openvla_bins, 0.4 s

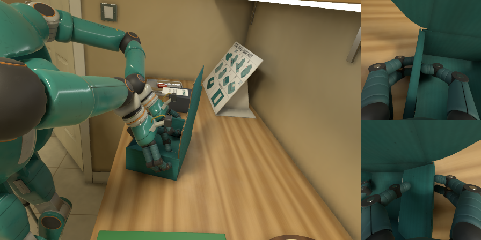R -36 105 683, 47 72 51, -12 63 -77, 44, tips 0 -29 135, 12 32 139, -12 33 139. L 3 45 872, 66 70 27, -11 45 -89, 5, tips 0 7 126, 12 -14 132, -12 -15 132. Base. Camera 466, 11 -88 -46

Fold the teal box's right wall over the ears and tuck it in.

127 139 130 93 142 127 24 128 128 128 128 126 127 128 126 127 128 128 128 128 128 128 0 128 128 128 128 128 128 128 128 128 128 128 128
